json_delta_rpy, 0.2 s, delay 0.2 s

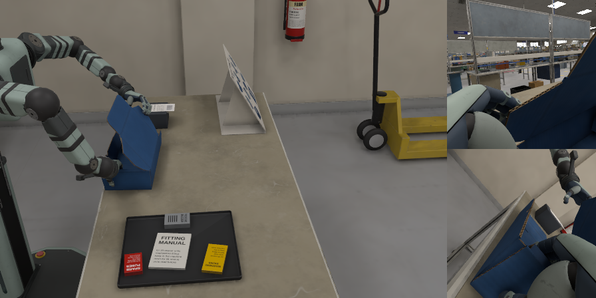R 431 -132 36, -1 28 -96, -2 96 28, 30, tips 12 20 103, 17 61 105, 3 62 104, -11 62 102. L 477 153 157, 10 -80 -59, -93 13 -34, 50, tips 12 -8 104, 18 -71 105, 3 -71 105, -10 -72 102. Base. Camera 864 -1530 975, -3 86 -50, 100 2 -1

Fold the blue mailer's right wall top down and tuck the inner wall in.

{"right": {"position": {"x": 0.1, "y": 0.8, "z": -0.1}, "rotation": {"roll": 0.5, "pitch": 0.1, "yaw": 0.1}, "grip": 0.18, "thumb": {"thumb_x": 0.1, "thumb_y": -1.5, "thumb_z": 1.2}, "index": {"index_x": 0.0, "index_y": -0.5, "index_z": -1.4}}}
